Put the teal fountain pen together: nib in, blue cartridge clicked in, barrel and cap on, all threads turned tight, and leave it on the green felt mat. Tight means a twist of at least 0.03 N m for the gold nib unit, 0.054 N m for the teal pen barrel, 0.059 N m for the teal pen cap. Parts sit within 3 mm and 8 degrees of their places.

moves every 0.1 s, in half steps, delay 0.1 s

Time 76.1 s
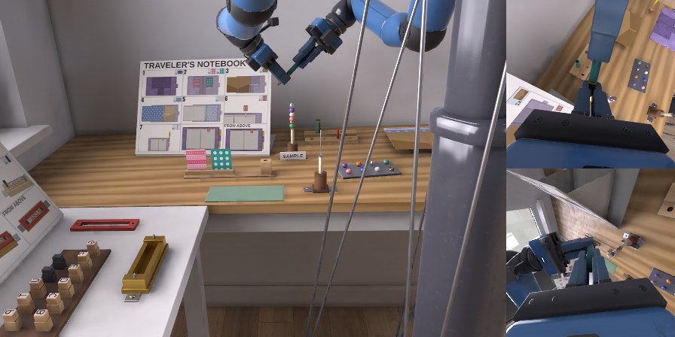C522 R531555582427566483567574500013e594527515 L523566580563575521527504404010e500506490

R500500500424570481500
R500498500422572482500
R500498498422572482500
R500500498422572482500
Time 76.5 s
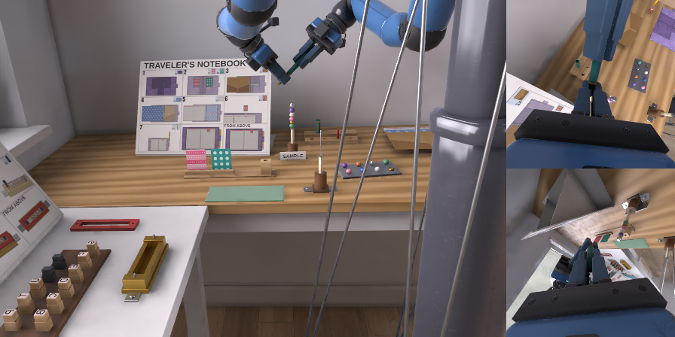C522 R531555582427567483551535421013e594527515 L523566580562575520527504404010e500506490

R500500500422572482500
R500500500422572482500
R500498500422572482500
R500498500422572482500
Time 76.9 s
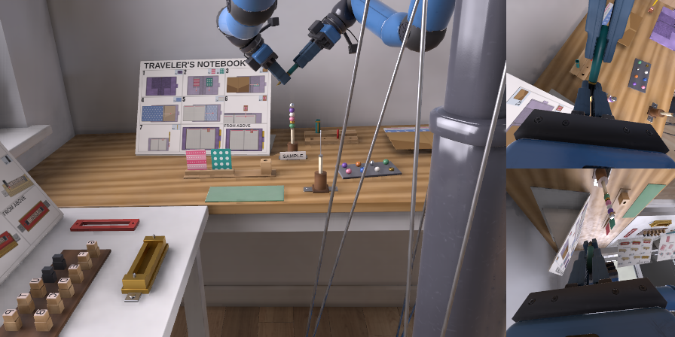C522 R531555582427567483500475403013e594527515 L523566580562575521527504404010e500506490

R500498500422572482500
R500500500422572482500
R500500500422572482500
R500498500422572482500
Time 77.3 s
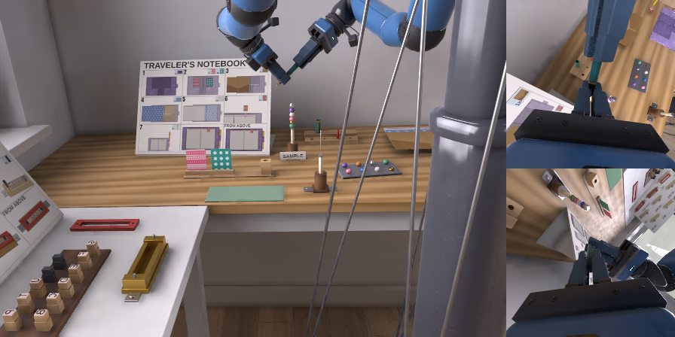C522 R531555582427566482449431449013e594527516 L523566580563575521527504404010e500506490

R500498500422574482500
R500500500424574481500
R500500500424572481500
R500500500422572482500
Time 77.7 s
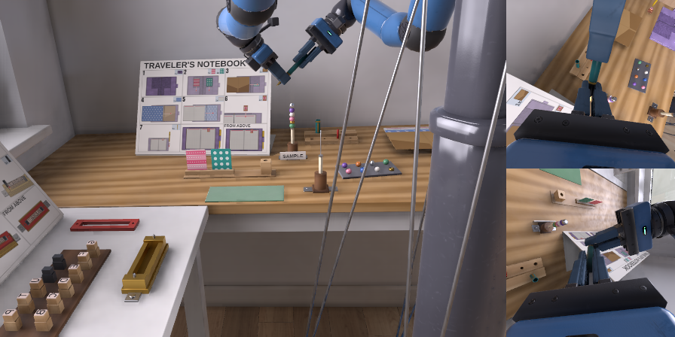C522 R531555582427566482432433528013e594527515 L523566580563575521527504404010e500506490

R500498500422572482500
R500498500422572482500
R500500500424572481500
R500500500423572479500
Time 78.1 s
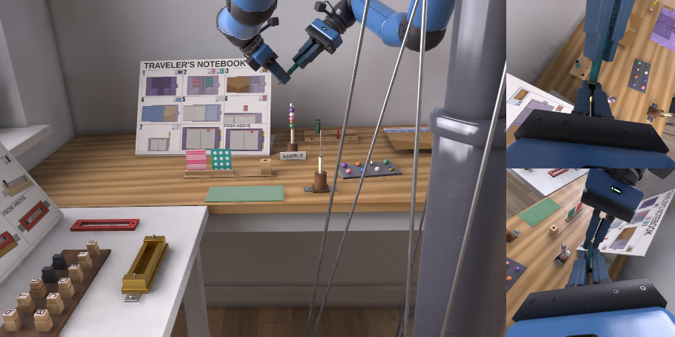C522 R531555582427566483459478589013e594527515 L523566580563575521527504404010e500506490

R500500500421572480500
R500500500422572482500
R502500500422574482500
R502498500421572480500
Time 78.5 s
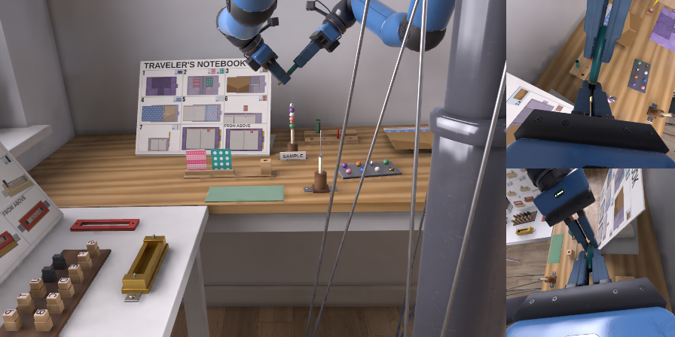C522 R531555582427566483506532595013e595528515 L523566580563575521527504404010e500506490

R500498500421572480500
R500498500428566482510
R500500500456540488508
R500500500485514495500
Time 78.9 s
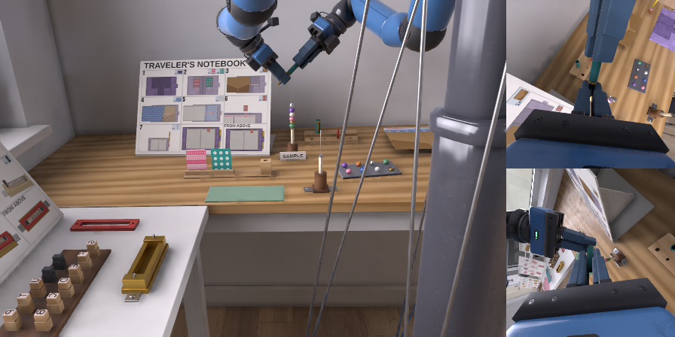C522 R531555582427567483549567556022e594527515 L523566580563575521527504404010e500506490

hold
R501498498507494503500
R501498498537468508500
R500500500567440515500
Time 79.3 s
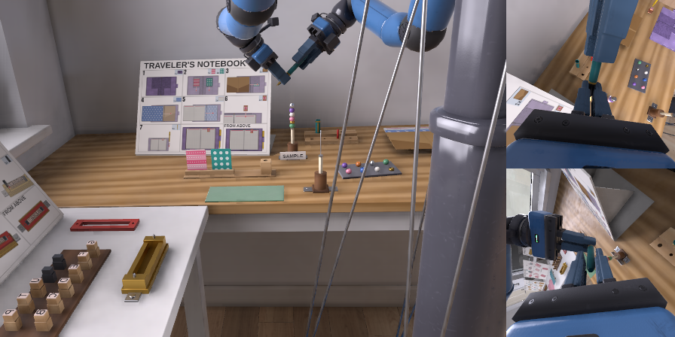C522 R531555582427567483535557574021e595528515 L523566580563575521527504404010e500506490

R500500500579428520500
R500500500581424520500
R500500500583424520500
R500498500583424520500
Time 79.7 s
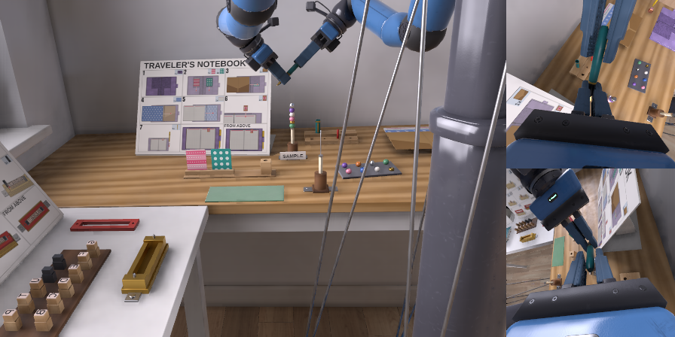C522 R531555582427566483484508598021e594527515 L523566580563575521527504404010e500506490

R500498498581426520500
R500498498581426520500
R500500500583426520500
R500500500583426520500
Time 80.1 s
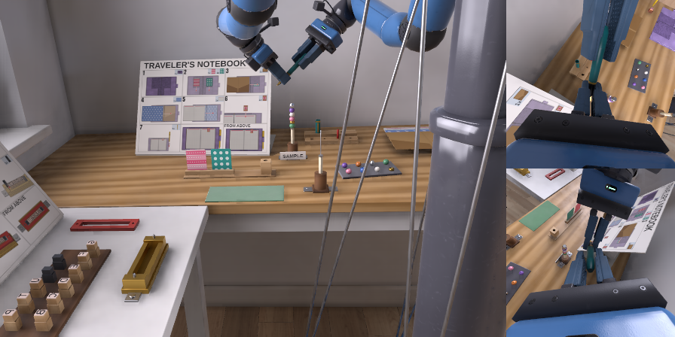C522 R531555582427566483439449560021e594527515 L523566580563575521527504404010e500506490

R500500498583424520500
R500500500576430519479
R502500500546456512500
hold
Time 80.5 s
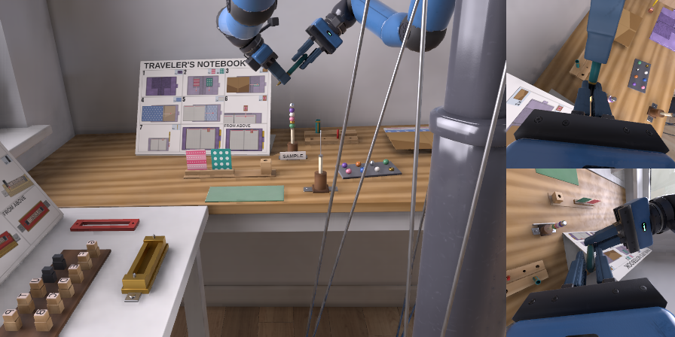C522 R531555582427566483434425495021e595527515 L523566580563575521527504404010e500506490

R500498500502498500500
hold
hold
R500500500496506499500
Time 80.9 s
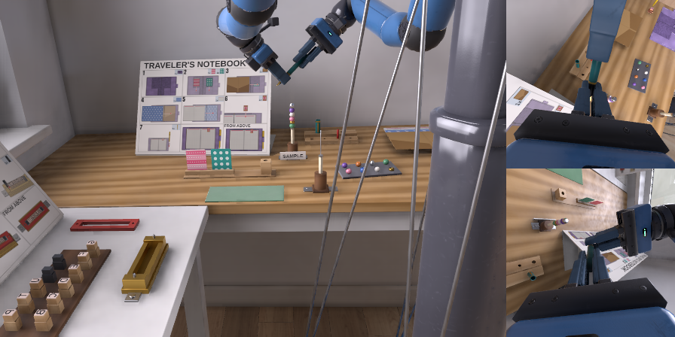C522 R531555582427566483433426494013e594527516 L523566580563575521527504404010e500506490

R500500500465532492500
R500500500435562485500
R500498500421574480500
R500498500419574480500
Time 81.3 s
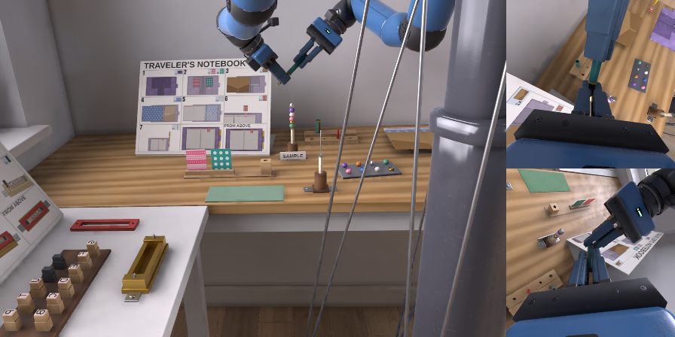C522 R531555582428567483438447558013e594527515 L523566580563575521527504404010e500506490

R500500500419576480500
R500500500417576480500
R500500500417576480500
R500498500419576480500
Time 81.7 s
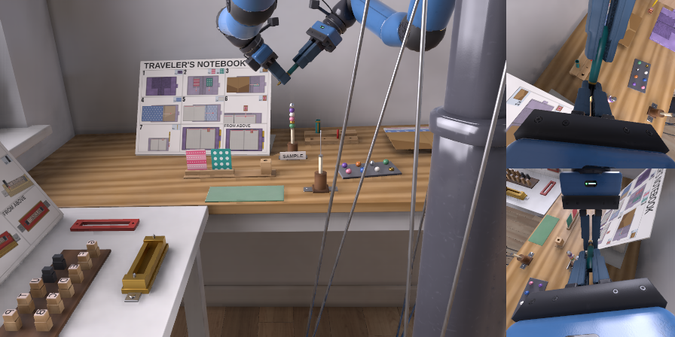C522 R531555582427566482475498597013e594527516 L523566580563575520527504404010e500506491

R500500500419576480500
R500498500419576480500
R500500500417576480500
R500500500424570481500
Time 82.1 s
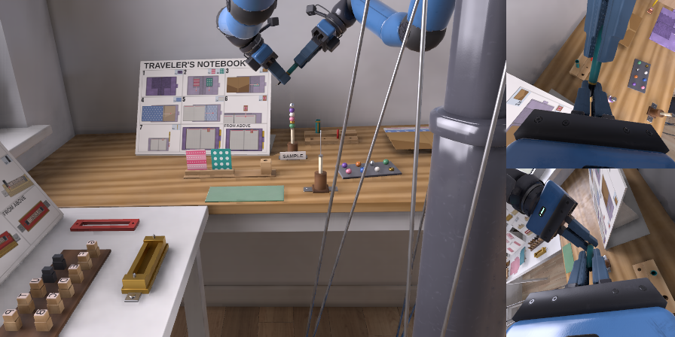C522 R531555581427566482538561570013e594527515 L523566580563575520527504404010e500506491

R500500502454544488500
R500500502485516495500
R500500500
hold
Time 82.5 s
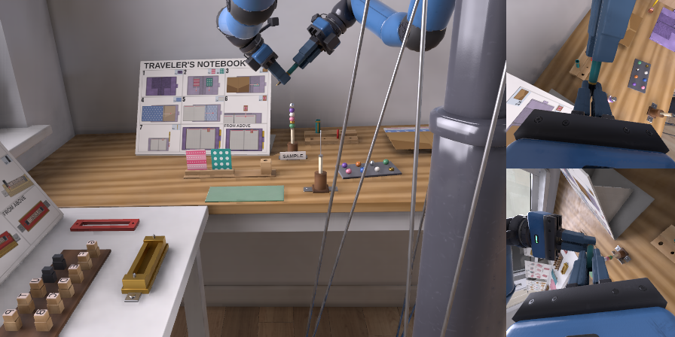C522 R531555582427566482548568555013e594527516 L523566580563575520527504404010e500506491

L500498498500500500526
hold
hold
hold
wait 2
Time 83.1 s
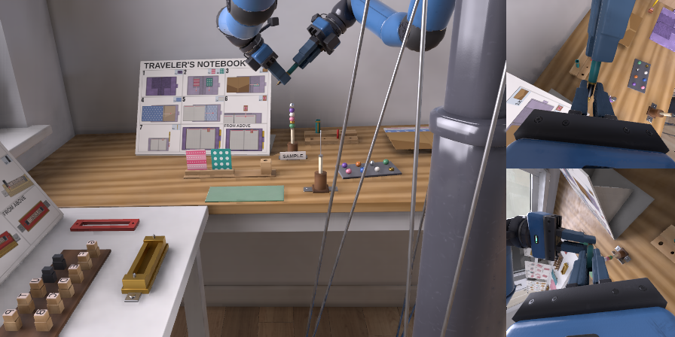C522 R531555582427566483549568555013e594527515 L523566580562575520527504404029e500506490

hold
hold
R502498500502498501500 L500498500
R506496501520484506500 L493492497
R513492503539466509500 L488484495
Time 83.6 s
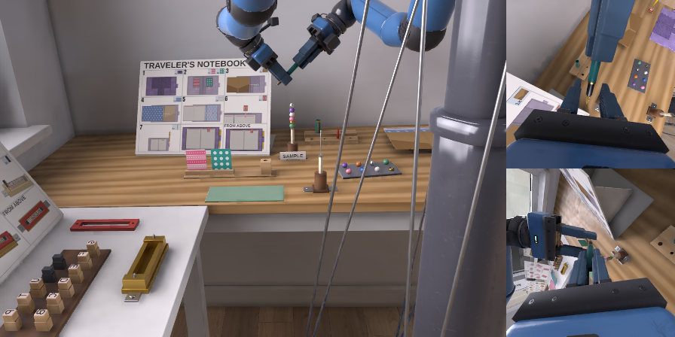C522 R532555582427566483547566558013e595528515 L523565580563575520527504404036e499506490

R517490504555448514500 L486480493
R520488506567438515500 L485480495
R524488505572436516500 L487486497
R524488505572434518500 L491490496
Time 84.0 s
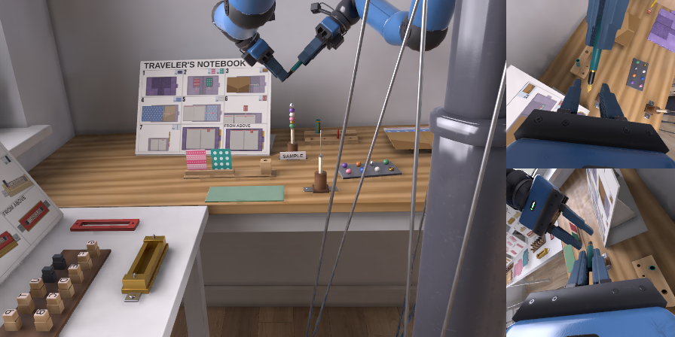C522 R536553583427567483509534594013e596527516 L519561579562575521527504404036e498507489

R522488505572432518500 L496494491
R522490505572432516500 L496500484501498498500
R518498508570432510500 L497512470503496493500
R512508509569432504500 L499522453505494488500
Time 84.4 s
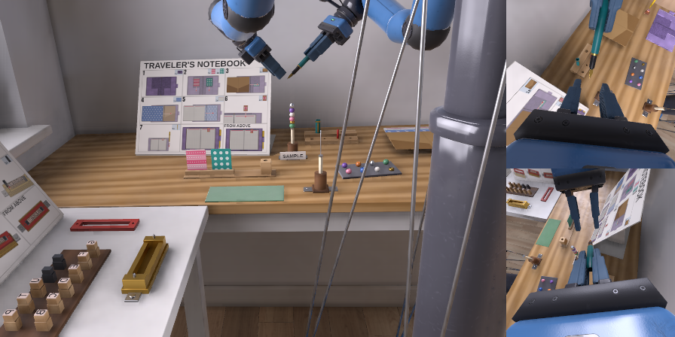C522 R541551584429568482453472584013e597527518 L518561575564574522529504404036e498512484

R507516513568432500500 L500528440505492485500
R506522515567432496500 L501532434505492485500
R506524515564430493500 L498532433507492484500
R508522515562428492500 L501532434507490484500
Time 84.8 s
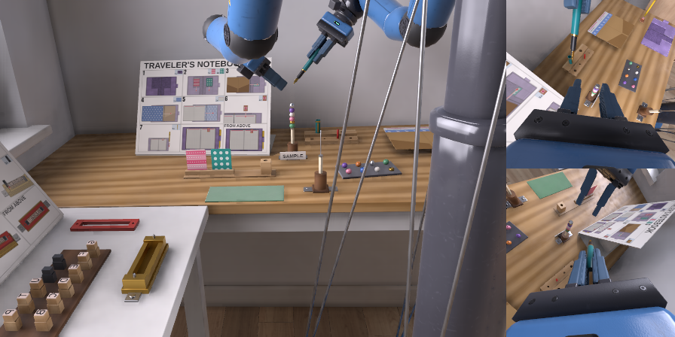C522 R542555587438577484424446535013e595525520 L518567563569566528534504406036e499524467

R508522515558424492500 L501534434504490483500
R508524515554422493500 L501534434504492483500
R508524517552422492500 L501532434507492484500
R506522517549420490500 L501532434507492484500
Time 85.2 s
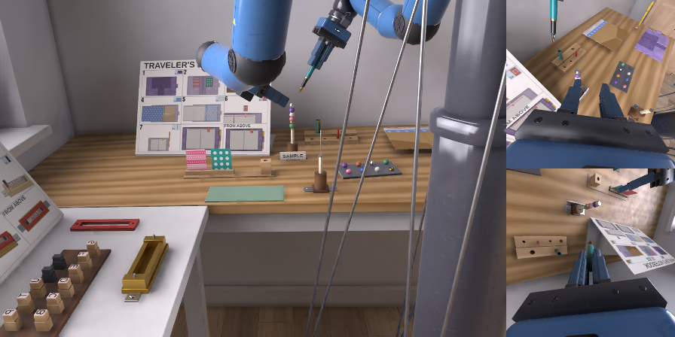C522 R544561591453587488424453456013e592524522 L518576546575554537542503409036e502531450

R506522515545416489500 L500532438505494485500
R508522515542416488500 L500526447503494487500
R508522517538414487500 L500518463502496491500
R508520517534412486500 L500510482501498496500
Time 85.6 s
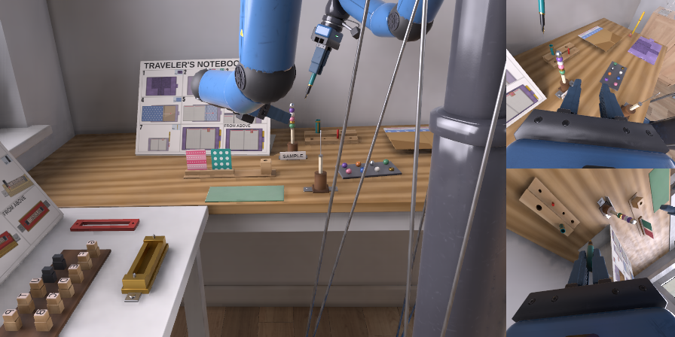C522 R546566595468595491468481407013e589522525 L518581535578546542547502412036e504534440

R508522517529412485500
R508522517527410485500
R508520517523410484500
R508520515521408483500
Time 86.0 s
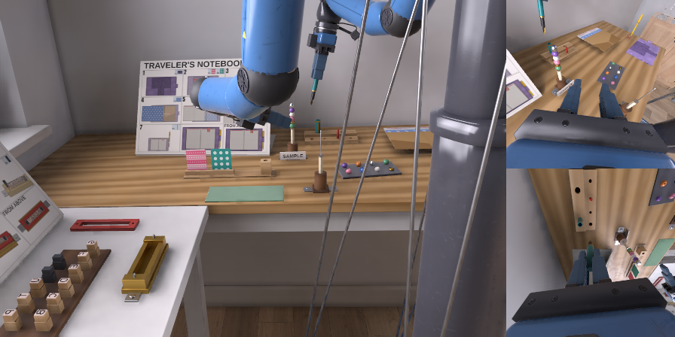C522 R548571599485599495535500406013e585520527 L518582534578545542547501412036e504534439

R506520515517408484500
R505520513513408485500
R505518511510406489500
R504518507506404492500
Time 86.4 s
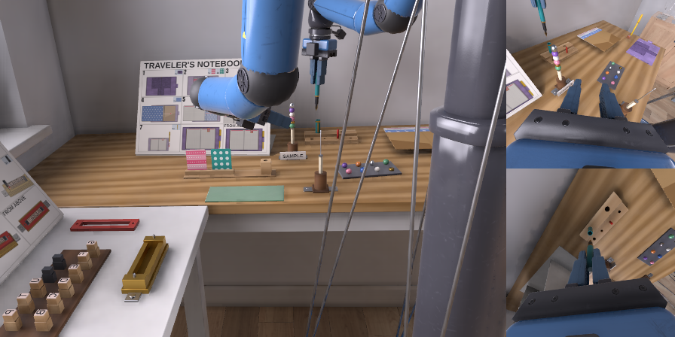C522 R549576602498600499588501453013e582518529 L518582534578545542547501412036e504534439

R503518503503408497500
R500514500502418500500
R500508498500446500500
R501504498500472500500
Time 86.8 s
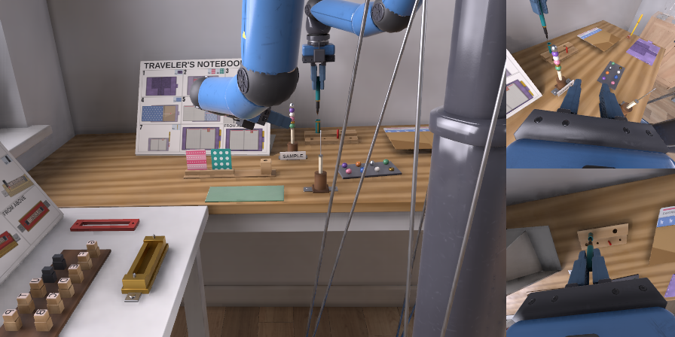C522 R549579602500600500600500507013e582518529 L518582534578545542547501412036e504534439

hold
R500500500500496500500
hold
hold
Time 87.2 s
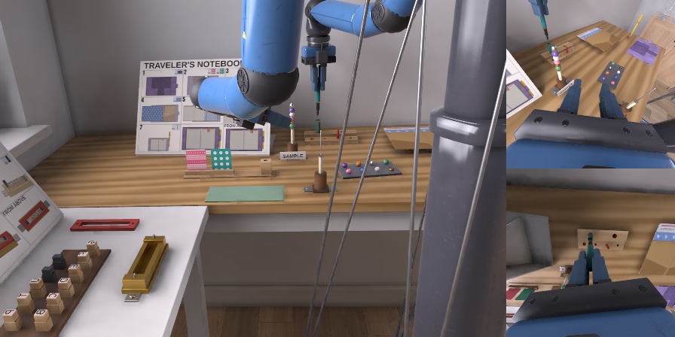C522 R549579602500600500599500515013e582518529 L518582534578545542547501412036e504534439

hold
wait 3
R501504498
R501508498
R500510498
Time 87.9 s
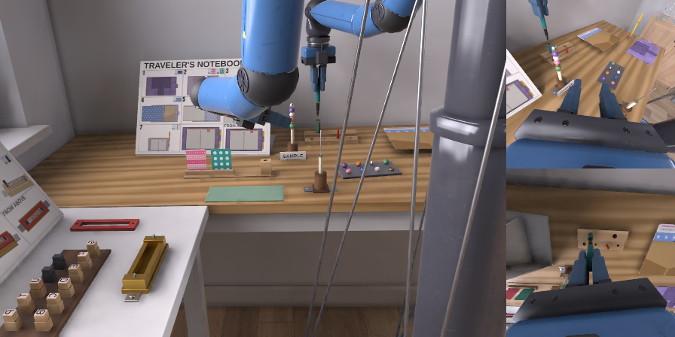C522 R549580602500600500599500515013e582518529 L518582534578545542547501412036e504534439

R500510500
R500510500
R500510500
R500510500
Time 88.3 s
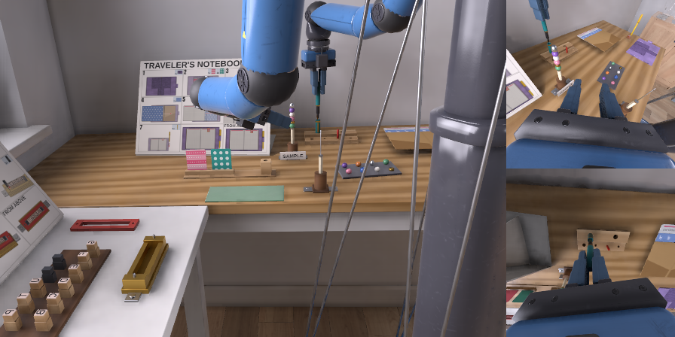C522 R549583602500600500599500515013e582518529 L518582534578545542547501412036e504534439

R500510500
R500510500
R500510500
R500510498
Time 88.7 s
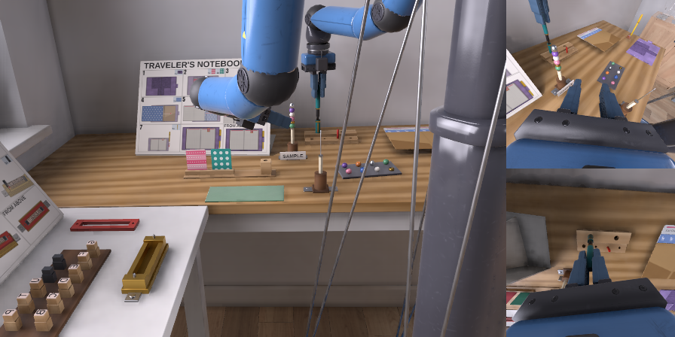C522 R549586602500600500599500515013e582517529 L518582534578545542547501412036e504534439

R500510498
R502512500
R502512500
R500510500
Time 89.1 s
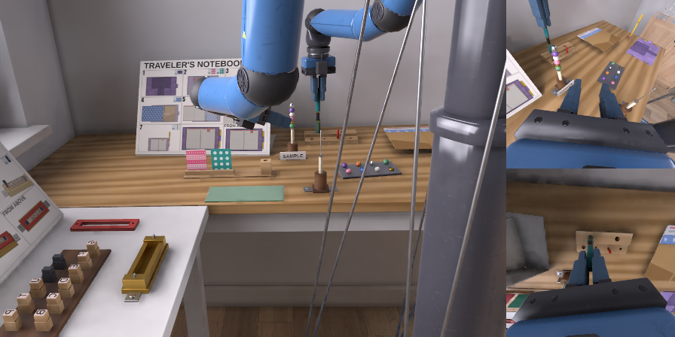C522 R549588602500600500599500515013e582517529 L518582534578545542547501412036e504534439

R500510500
R500510500
R500510500
R500510500
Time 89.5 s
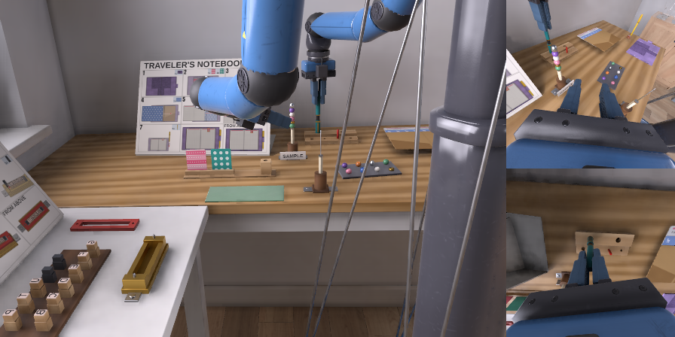C522 R549590602500600500599500515013e582517530 L518582534578545542547501412036e504534439

R500510498
R500510500
R500510500
R500510500
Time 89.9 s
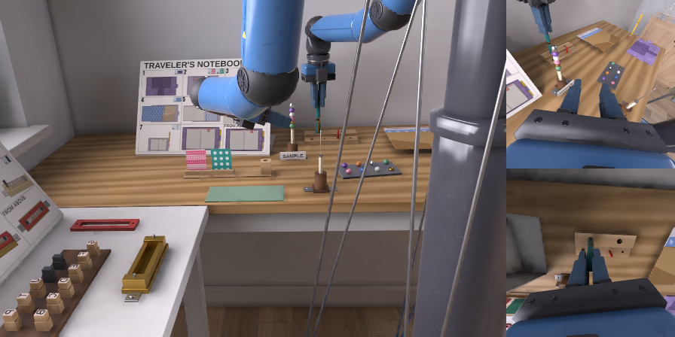C522 R549593602500600500599500515013e581516530 L518582534578545542547501412036e504534439

R500506500
R500506500
L500500500
hold
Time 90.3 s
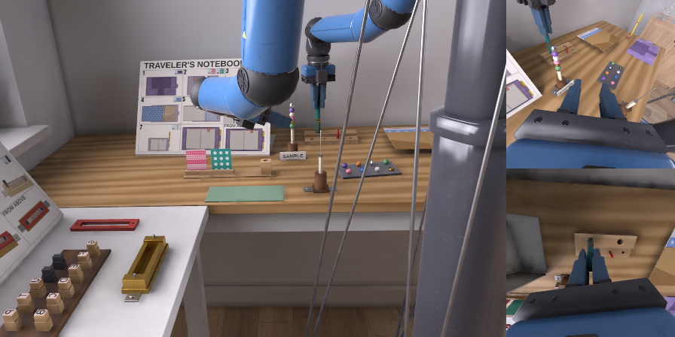C522 R549593602500600500599500515013e581516531 L518582534578545542547501412036e504534439

hold
R500506500500546500500
R500506500500592500500
R500506500500606502500
R500506500502608501500
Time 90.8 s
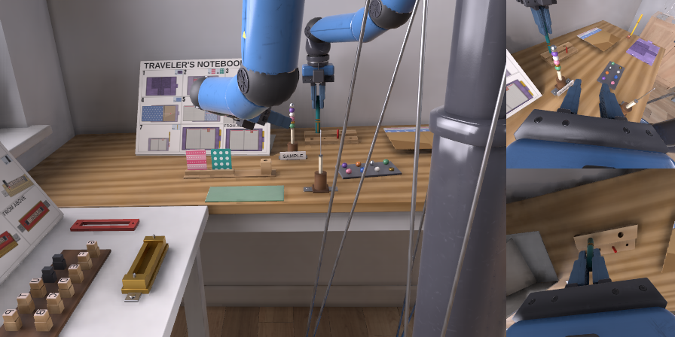C522 R549593602500600500596500471013e581516531 L518582534578545542547501412036e504534439

R500506500500608500500
R500504500500608500500
R500506500500608500500
R500506500500610500500
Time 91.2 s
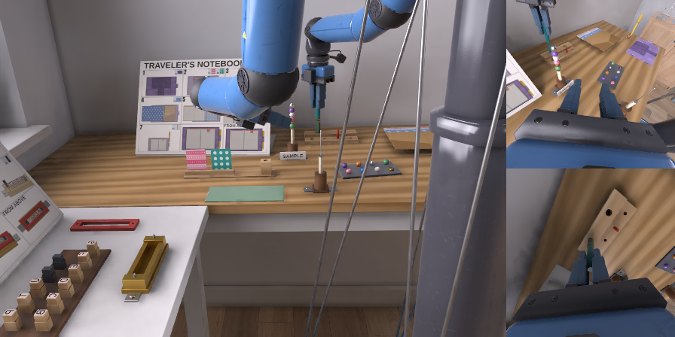C522 R549593602500600500544500410013e581516531 L518582534578545542547501412036e504534439

R500504500500608500500
R502504500500608500500
R502504500500608500500
R502504500500610500500
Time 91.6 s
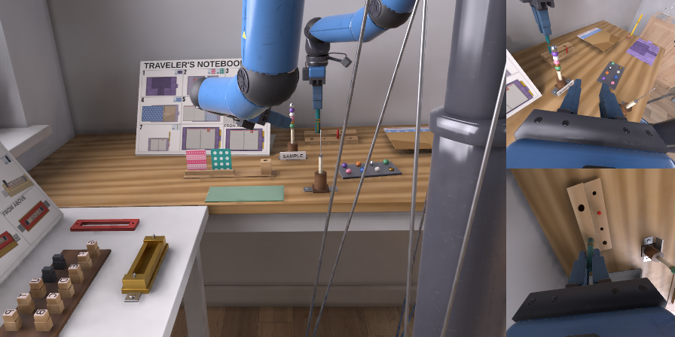C522 R549593602500600500464500407013e581516531 L518582534578545542547501412036e504534439

R502504500500610500500
R502504500500608500500
R502504500500608500500
R502504500500608500500
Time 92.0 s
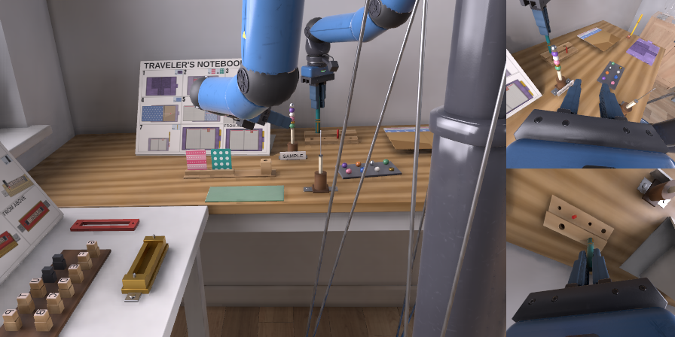C522 R549593602500600500407500464013e581516531 L518582534578545542547501412036e504534439

R502504500500608500500
R502504500500608500500
R501504498500608500500
R501504498500610500500
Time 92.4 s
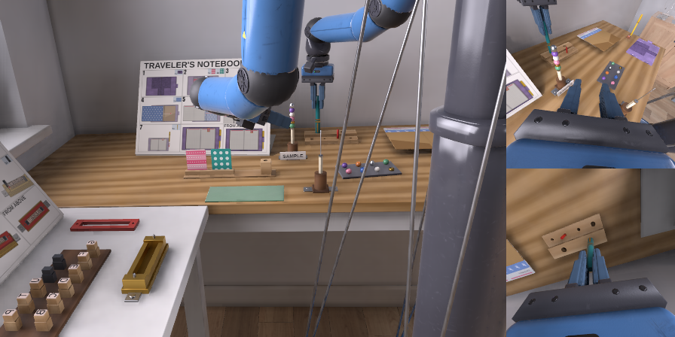C522 R549593602500600500410500544013e581516531 L518582534578545542547501412036e504534439

R501504498500608500500
R501504498500608502500
R501504498500608502500
R501504498500610500500
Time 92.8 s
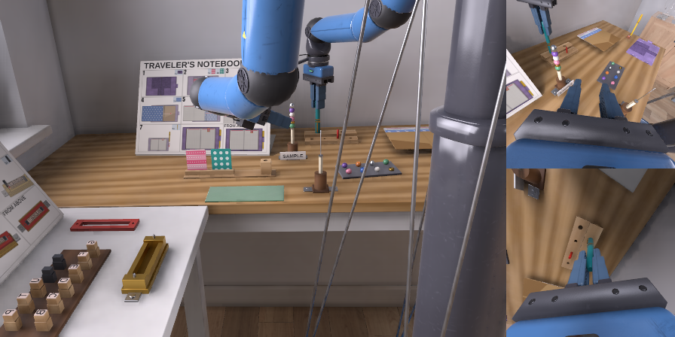C522 R549593602499600500482500598013e581516531 L518582534578545542547501412036e504534439

R500504498500610500500
R500504498500608500500
R500504498500608500500
R500504498500600500500
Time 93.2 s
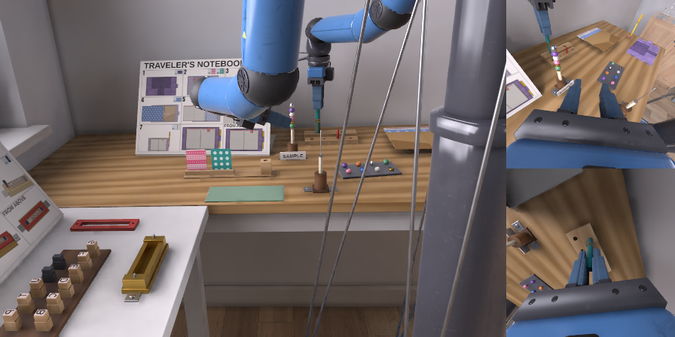C522 R549594602500600501552500586013e581516531 L518582534578545542547501412036e504534439

R502504500500562500500
R502502500500522500500
hold
hold
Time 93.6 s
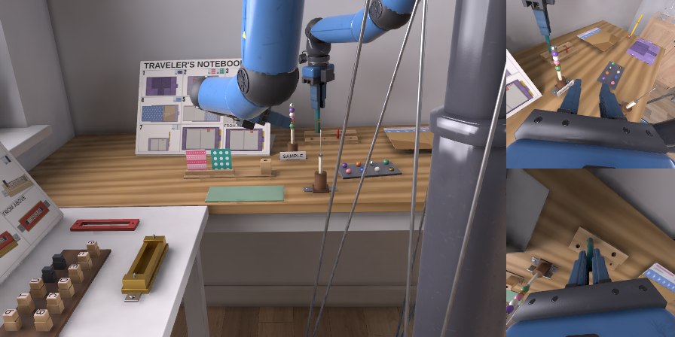C522 R549594602500600501580500560013e581516530 L518582534578545542547501412036e504534439

R500494498
R500484498500498500500
R500472500500490500500
R502464500500478500500
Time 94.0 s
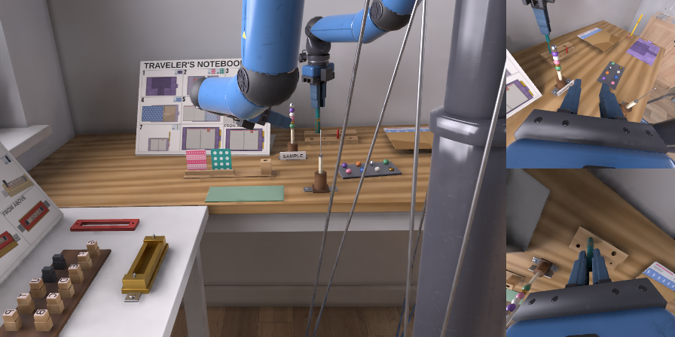C522 R549590602500600501578500563013e582517529 L518582534578545542547501412036e504534439

R501462498500450500500
R501464494499424502500
R501470479497414507500
R505478462497410513500
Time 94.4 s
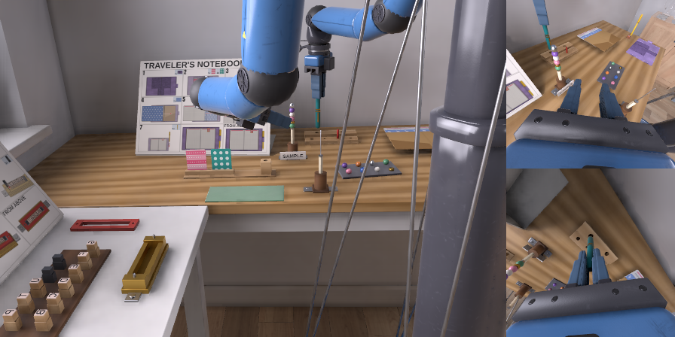C522 R549583601498600500545501589013e583519527 L518582534578545542547501412036e504534439

R508488447498408519500
R508494437497410523500
R507496433500412527500
R507496435505412530500
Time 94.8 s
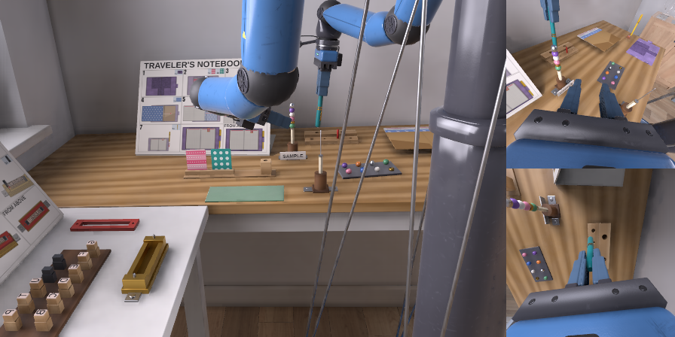C522 R551580586482598493469501595013e590526516 L518582534578545542547501412036e504534439

R507496435507412531500
R509496434510414533500
R507494435514416534500
R507494435518418535500
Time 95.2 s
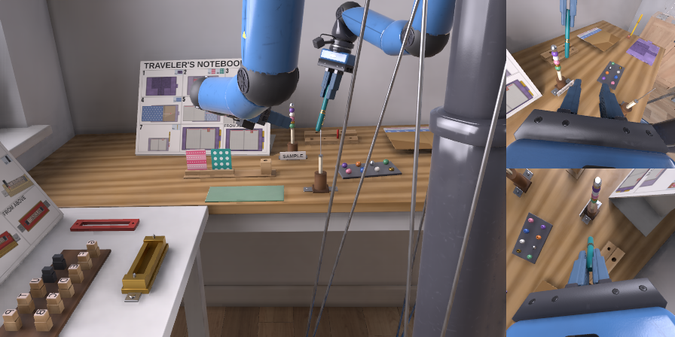C522 R553579574468593485423483562013e596531505 L518582534578545542547501412036e504534439

R509494434523418538500
R507494435526420541500
R499494445527424543500
R492492457529428545500
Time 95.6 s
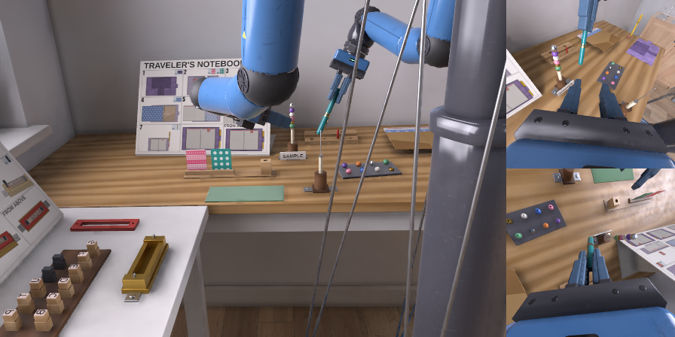C522 R554578559452585477413451502013e601534494 L518582534578545542547501412036e504534439

R484492469531432546500
R476492477534436549500
R475490481537438553500
R475490481542442554500
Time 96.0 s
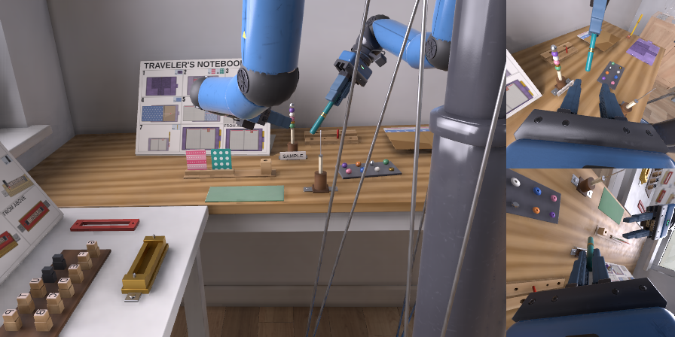C522 R550576553437571469448432448013e602534493 L518582534578545542547501412036e504534439

R475490481544446555500
R477490481546450557500
R477488481548454556500
R477490481551458558500
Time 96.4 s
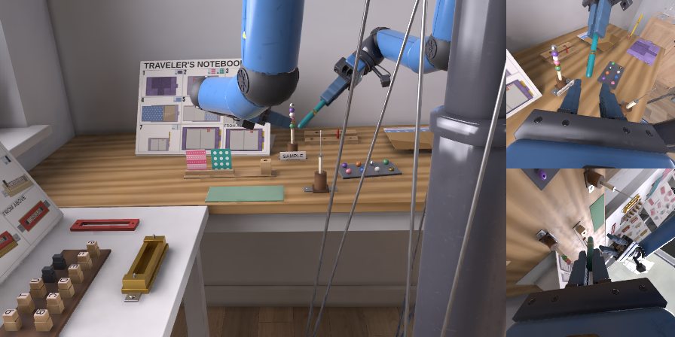C522 R543574548423551461511451414013e602534492 L518582534578545542547501412036e504534439

R475494483557458557500
R474500484565460550500
R474504484573462547500
R474510484578462545500
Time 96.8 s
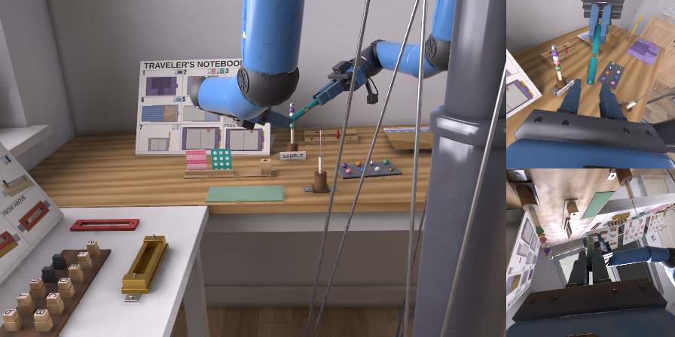C522 R538573545418540458546499411013e601534492 L518582534578545542547501412036e504534439

R472512484580462543500
R472514484580462543500
R476512485575464540500
R479510489567468533500
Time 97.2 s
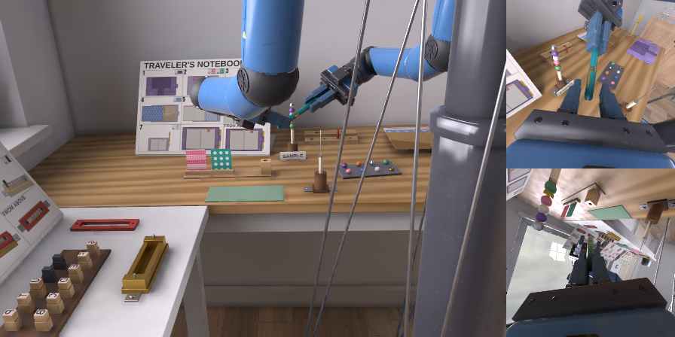C522 R531576541418538457556568453013e601534491 L518582534578545542547501412036e504534439

R486506493544480522500
R493502496522490513500
R497500497510496506500
hold
